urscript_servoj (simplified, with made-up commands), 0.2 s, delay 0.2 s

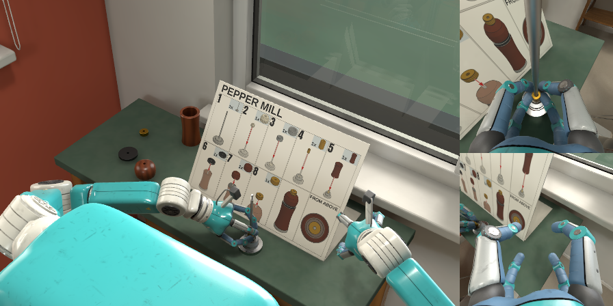R joints 45 62 -38 129 -128 62 -8, 488 -182 162, 63 43 -64, 3 -84 -54, 66, tips 0 -40 123, 40 0 123, 0 39 123, -39 0 123. L joints 36 42 -49 119 -138 47 -30, 450 53 55, 46 -69 -56, -37 -72 58, 16, tips 0 14 121, 12 0 120, 0 -16 123, -16 0 122. Torso joints 438. Camera -353 -406 1121, 63 41 -66, 54 -84 0
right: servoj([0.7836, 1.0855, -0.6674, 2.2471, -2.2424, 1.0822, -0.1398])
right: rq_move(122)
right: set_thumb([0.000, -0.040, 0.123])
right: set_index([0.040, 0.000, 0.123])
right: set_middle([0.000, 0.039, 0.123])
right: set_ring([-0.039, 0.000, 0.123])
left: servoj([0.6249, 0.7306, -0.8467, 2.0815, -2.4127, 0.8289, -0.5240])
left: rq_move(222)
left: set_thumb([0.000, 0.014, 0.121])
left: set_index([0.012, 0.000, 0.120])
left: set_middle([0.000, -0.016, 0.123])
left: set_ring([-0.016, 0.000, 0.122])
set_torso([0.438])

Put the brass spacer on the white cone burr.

right: set_ring([-0.040, 0.000, 0.123])
left: servoj([0.6328, 0.7307, -0.8422, 2.0893, -2.4084, 0.8427, -0.5167])
left: rq_move(191)
left: set_thumb([0.000, 0.023, 0.123])
left: set_index([0.023, 0.000, 0.122])
left: set_middle([0.000, -0.023, 0.123])
left: set_ring([-0.023, 0.000, 0.123])
